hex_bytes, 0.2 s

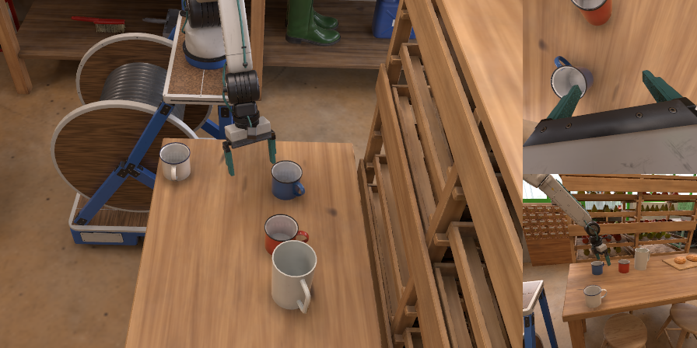R 8 1116 1089, 13 95 -29, -91 0 -41, 110. Camera 2012, 2 73 69, 100 -3 0

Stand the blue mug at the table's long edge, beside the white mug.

9335F78538598326FA000
